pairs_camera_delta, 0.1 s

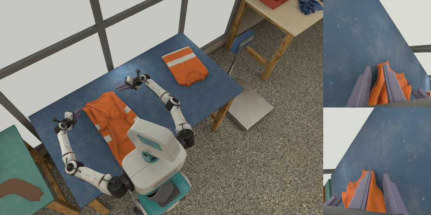R -335 -150 1959, -82 25 51, 57 40 72, 26. L -613 32 1847, 16 -40 90, 18 -89 -43, 26. Base. Camera 1684, 3 -49 -87

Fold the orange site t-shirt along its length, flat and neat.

R: position x=+4 y=-2 z=-4 rotation rx=+1.2 ry=+0.0 rz=-2.2 | L: position x=+0 y=+4 z=-6 rotation rx=-0.8 ry=-0.2 rz=+2.4
